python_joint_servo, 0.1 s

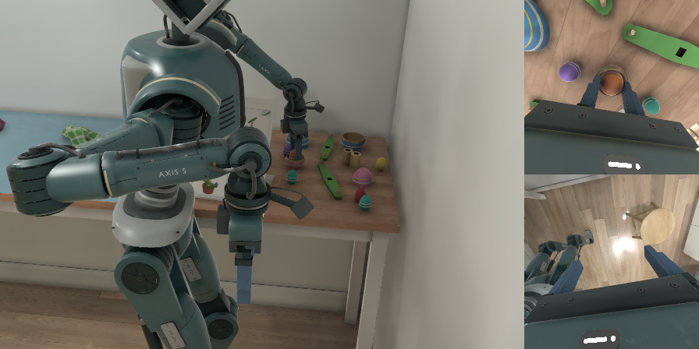R joints 83 123 -69 129 102 -99 8, 197 -481 1108, 0 -1 -100, 0 -100 1, 110. L joints 81 94 -117 107 -104 53 -146, 305 493 852, 7 2 -100, 27 -96 0, 38. Torso joints 463. Base. Camera 230 -1287 1708, -1 88 -47, 100 3 3
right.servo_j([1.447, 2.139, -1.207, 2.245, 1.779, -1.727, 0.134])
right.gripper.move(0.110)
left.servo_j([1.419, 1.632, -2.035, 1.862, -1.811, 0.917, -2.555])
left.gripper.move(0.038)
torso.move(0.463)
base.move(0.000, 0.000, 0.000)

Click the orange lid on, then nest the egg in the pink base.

left.servo_j([1.414, 1.631, -2.038, 1.861, -1.814, 0.910, -2.552])
left.gripper.move(0.032)
